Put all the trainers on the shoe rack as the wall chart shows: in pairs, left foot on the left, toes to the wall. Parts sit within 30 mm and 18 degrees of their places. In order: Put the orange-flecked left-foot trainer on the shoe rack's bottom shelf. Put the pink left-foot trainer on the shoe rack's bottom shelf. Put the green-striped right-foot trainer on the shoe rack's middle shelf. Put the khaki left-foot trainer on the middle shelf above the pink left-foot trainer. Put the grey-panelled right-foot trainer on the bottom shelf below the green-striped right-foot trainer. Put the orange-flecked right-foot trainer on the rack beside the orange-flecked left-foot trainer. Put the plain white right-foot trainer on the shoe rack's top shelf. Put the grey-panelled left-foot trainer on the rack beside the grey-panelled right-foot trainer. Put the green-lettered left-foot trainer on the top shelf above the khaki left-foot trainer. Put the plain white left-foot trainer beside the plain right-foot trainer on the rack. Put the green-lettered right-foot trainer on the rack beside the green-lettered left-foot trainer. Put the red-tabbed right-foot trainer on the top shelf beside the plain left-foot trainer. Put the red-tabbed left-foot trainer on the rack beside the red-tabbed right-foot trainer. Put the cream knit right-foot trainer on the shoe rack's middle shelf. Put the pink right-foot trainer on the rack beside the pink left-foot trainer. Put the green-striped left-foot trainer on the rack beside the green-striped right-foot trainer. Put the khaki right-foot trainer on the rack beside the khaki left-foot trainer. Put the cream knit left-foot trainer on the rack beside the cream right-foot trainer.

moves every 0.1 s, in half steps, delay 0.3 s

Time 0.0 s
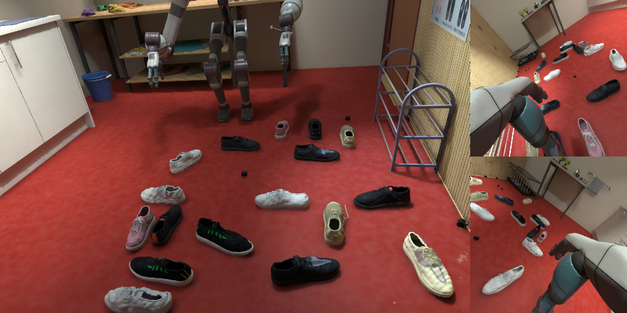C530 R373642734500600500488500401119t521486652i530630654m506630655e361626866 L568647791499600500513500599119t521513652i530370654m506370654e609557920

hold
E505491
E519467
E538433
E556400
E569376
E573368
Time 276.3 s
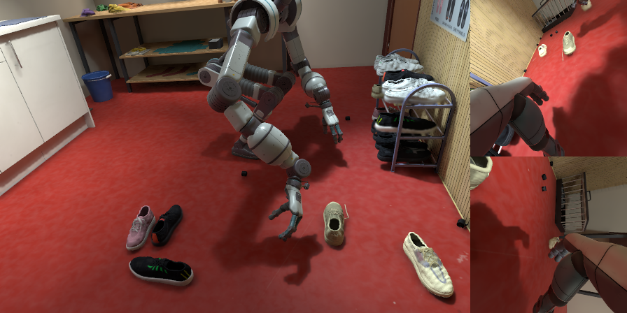C530 R522737503429567478529500404107t521494653i530622655m506622654e479616573 L620737682510599503471500596109t521507653i530377654m506378655e600669818

B490505504
B480509508
B470514512
B460518516
B452522519
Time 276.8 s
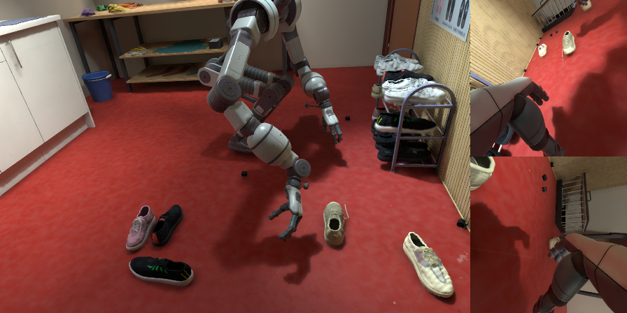C530 R522738505429567478530500405107t521494653i530622655m506622654e479616574 L619737683509599503470500596109t521507653i530377654m506378655e599669820

B446524522
B442526524
B439527525
B438528525
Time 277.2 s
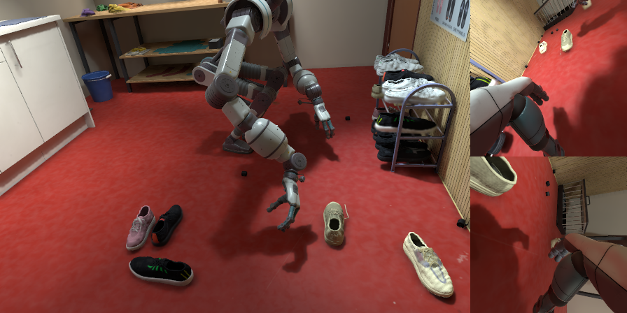C530 R521738519430567475534500406107t521494653i530622655m506622654e476617587 L610737702509599504466500594109t521507653i530377654m506378655e584669838

B438527524
B441526523
B447523522
B454521519
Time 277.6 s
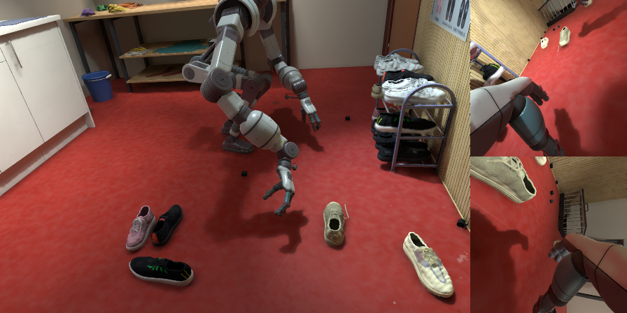C530 R519737542432567469541500409107t521494653i530622655m506622654e469617606 L595737731509599504460500591109t521507653i530377654m506378655e559669865

B461517516
B470514512
B480509508
B491504504
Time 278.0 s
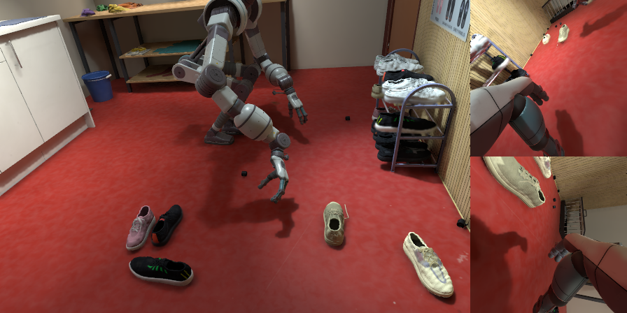C530 R516737563434567465547500412107t521494653i530622655m506622654e462616624 L580737756509599504454500589109t521507653i530377654m506378655e535669887

L500502500 B495500505
B491498511
B481497521
B470495530
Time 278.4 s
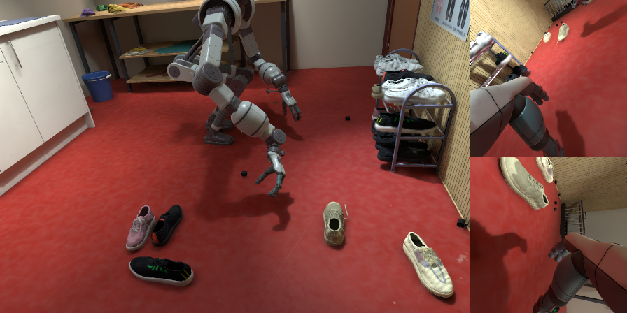C530 R514737571435567463549499413107t521494653i530622655m506622654e458616631 L573737766509599505452500587109t521507653i530377654m506378655e525669896

B461494540
B454492548
B447490555
B441488561
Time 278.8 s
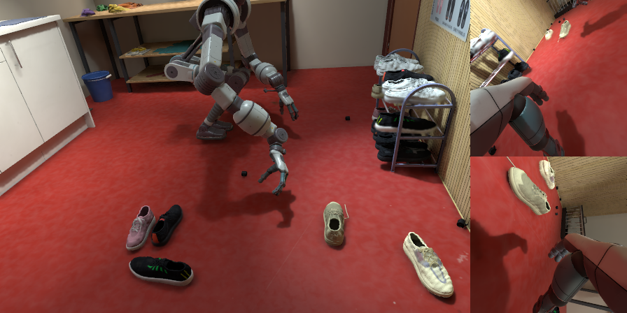C530 R519737576437567460554500416107t521494653i530622655m506622654e460616632 L567737773508600505447500585109t521507653i530377654m506378655e513669900

B437487566
B434486570
B431486573
B430485574
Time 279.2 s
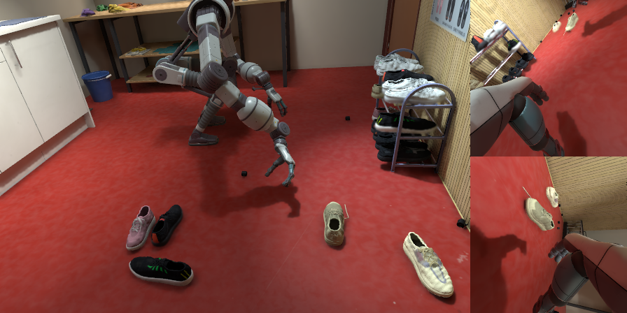C530 R531737590444567451566500425107t521494653i530622655m506622654e464617637 L548737793507600507434500575109t521507653i530377654m506378655e474669910

B430485574
B431485573
B433486571
B437487567
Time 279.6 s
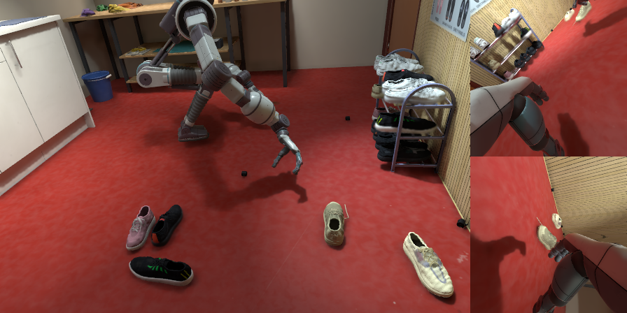C530 R544737613456567440580500440107t521494653i530622655m506622654e469617644 L517737815506600508420500560109t521507653i530377654m506378655e421669914

B442488561
B448490555
B455491548
B462493540
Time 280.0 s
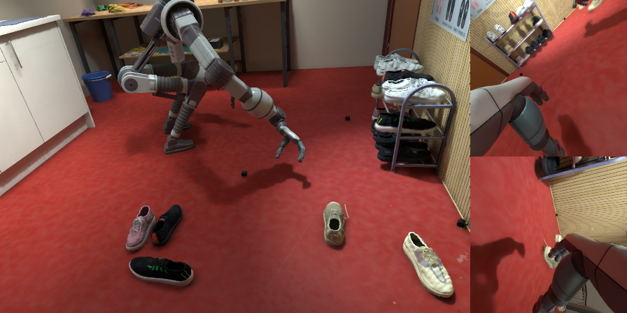C530 R552737638469567432591500458107t521494653i530622655m506622654e472617653 L484737829504600509409500542109t521507653i530377654m506378655e369669906

B470495531
B479497522
R500500500 B489498513
hold
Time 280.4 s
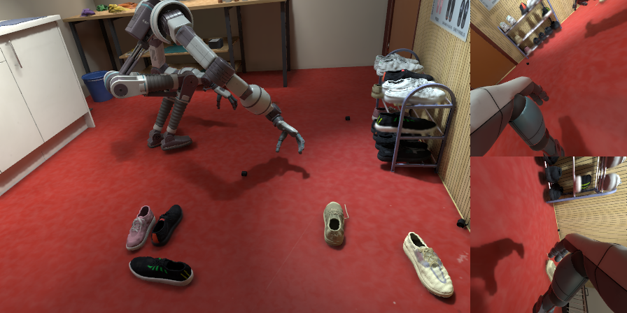C530 R554737655480567428596500472107t521494653i530622655m506622654e473617658 L459737835503599510404500528109t521507653i530377654m506378655e334669894

B498498500
B495497499
B492494500
B489491500
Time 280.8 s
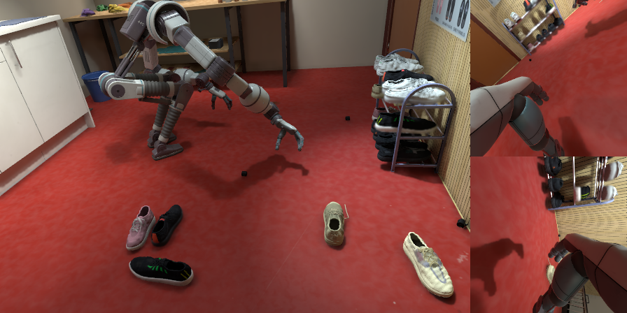C530 R554737661483567428597500477107t521494653i530622655m506622654e473616660 L451737836503599510403500524109t521507653i530377654m506378655e324669889

B486489500
B484487500
B481485500
B479483500
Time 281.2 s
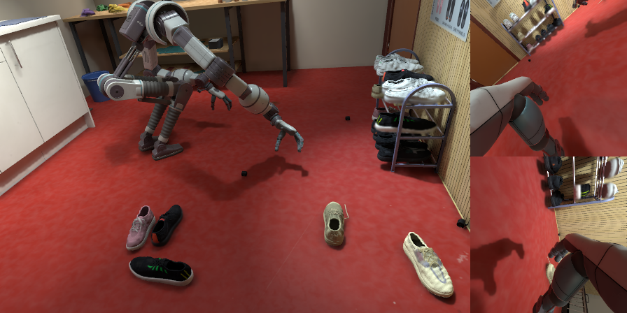C530 R553737656483567428597500476107t521494653i530622655m506622654e471616655 L450737832502600510403500524109t521507653i530377654m506378655e322669884

B476481500
B474478500
B471476500
B469475500
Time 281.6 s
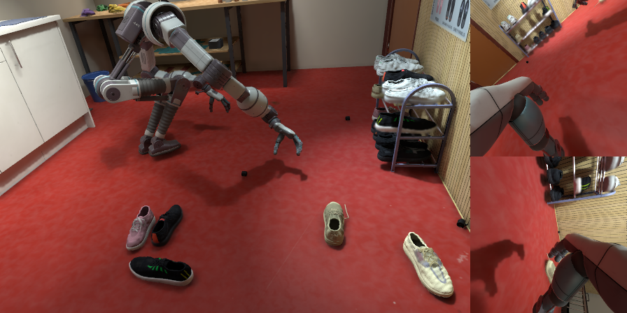C530 R550737648483567428597500476107t521494653i530622655m506622654e468616647 L447737823502599510403500524109t521507653i530377654m506378655e320669877

B467473500
B465471500
B463470501
B461469501
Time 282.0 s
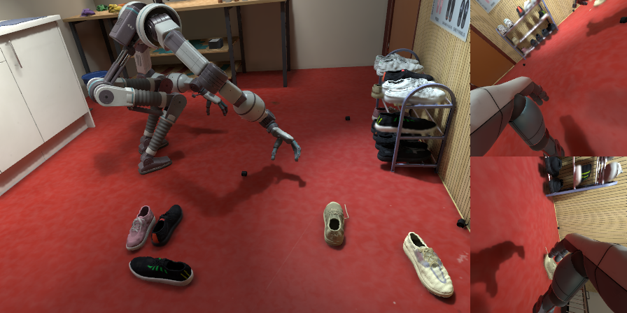C530 R545737633483567428597500476107t521494653i530622655m506622654e463616633 L442737809502599510403500524109t521507653i530377654m506378655e315669862

B460467500
B458465500
B456464500
B454463500
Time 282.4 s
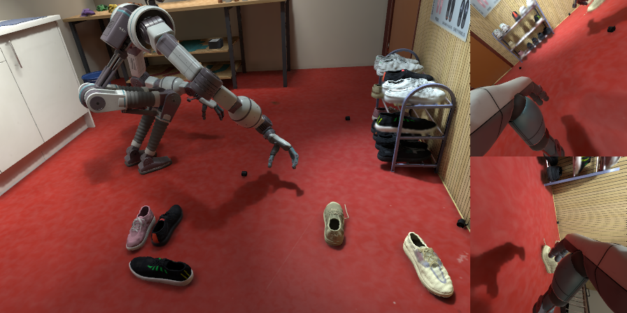C530 R539737615483567428597500477107t521494653i530622655m506622654e457616614 L436737790502599510403500524109t521507653i530377654m506378655e308669843

B453462500
B453461500
B452460500
B451460500
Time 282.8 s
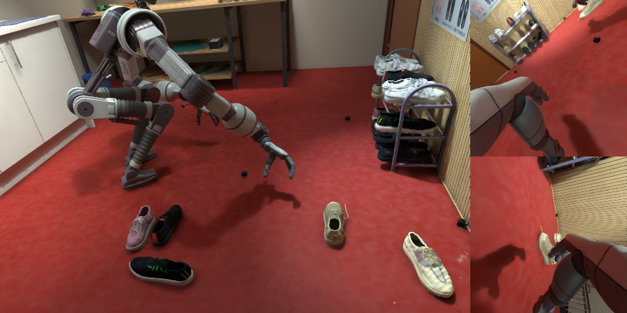C530 R530737589483567428597500476107t521494653i530622655m506622654e448616585 L427737764502599510403500524109t521507653i530377654m506378655e299669815

B450459500
B449459500
B449458500
B449458501
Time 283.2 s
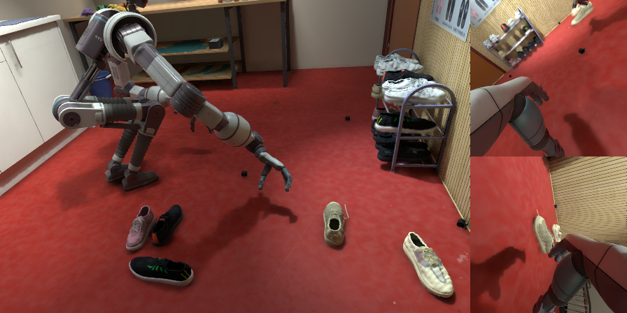C530 R523737567483567428597500476107t521494653i530622655m506622654e441616566 L420737742502599510403500524109t521507653i530377654m506378655e292669796

B449458501
B449458500
B449458500
B449459500
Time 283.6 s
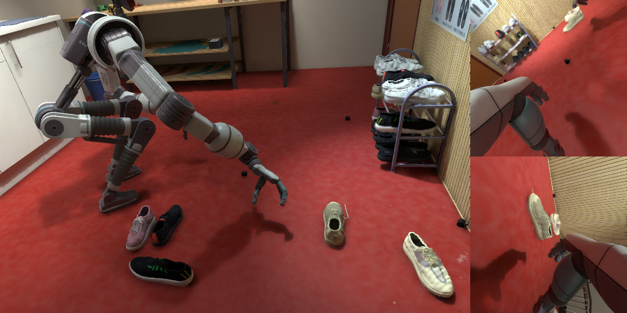C530 R514737541483567428597500477107t521494653i530622655m506622654e433616540 L411737716502599510403500524109t521507653i530377654m506378655e284669769

B450459500
B450460500
B451460500
B452461500
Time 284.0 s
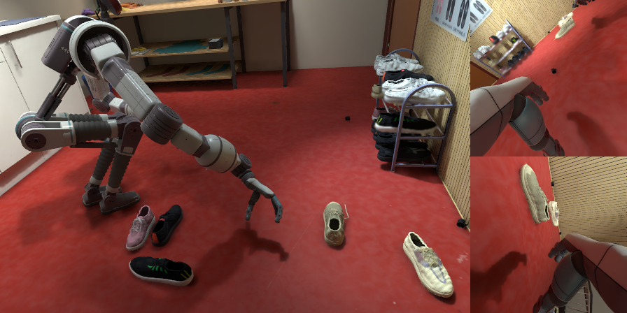C530 R504737511483567428597500477107t521494653i530622655m506622654e422616507 L401737687502599510403500524109t521507653i530377654m506378655e272669737

B454462500
B455463500
B457464500
B458466500
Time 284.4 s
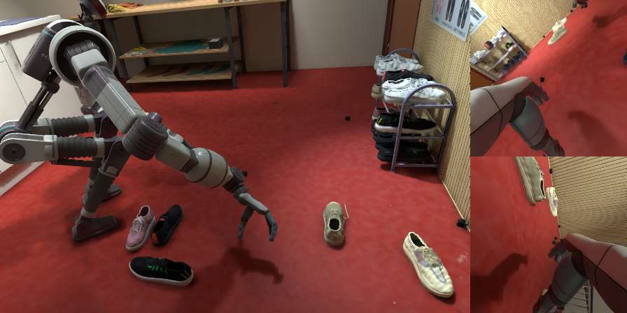C530 R496737486483567428597500477107t521494653i530622655m506622654e413616482 L393737661502599510403500524109t521507653i530377654m506378655e264669712

B459467501
B461468501
B463470500
B465472499
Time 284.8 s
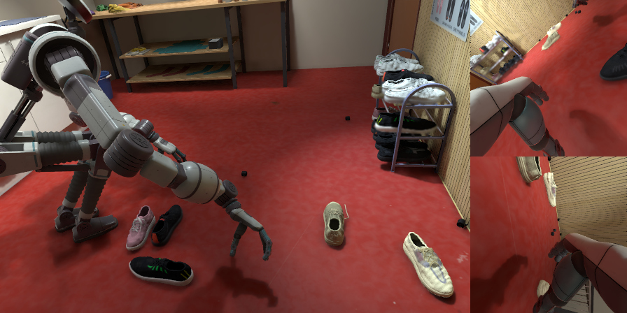C530 R488737464483567428597500477107t521494653i530622655m506622654e406616461 L385737639502599510403500524109t521507653i530377654m506378655e257669690

B467473500
B469475500
B472477500
B474479500
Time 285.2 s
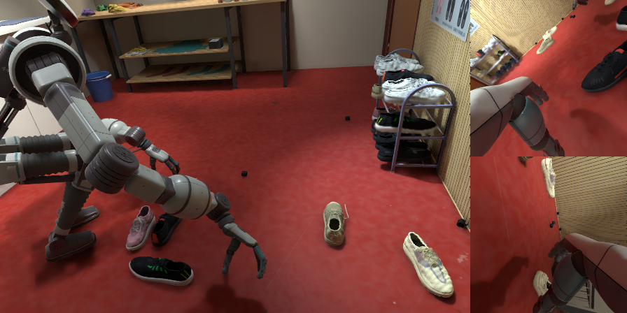C530 R483737447483567428597500477107t521494653i530622655m506622654e401616446 L380737622502599510403500524109t521507653i530377654m506378655e252669676

B477480501
B479482500
B481485500
B484487500
